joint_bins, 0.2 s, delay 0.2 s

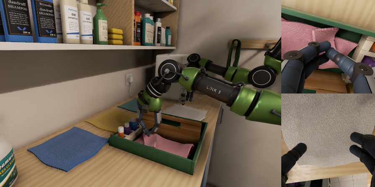R joints 15 14 89 42 -104 94, 549 -269 82, 0 1 -100, -14 -99 -1, 71, tips 0 -45 145, 12 44 147, -12 43 146. L joints -6 9 96 -9 -67 -165, 590 185 87, 0 0 -100, 99 14 0, 0, tips 0 4 145, 12 -4 146, -12 -4 147. Torso joints 757. Base. Camera 371 696 386, 43 -86 -27, -89 -45 2

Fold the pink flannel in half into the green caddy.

128 128 128 128 128 128 145 128 128 128 128 128 128 128 128 128 125 126 124 128 143 127 0 128 128 128 128 128 128 128 128 128 128 128 128 128
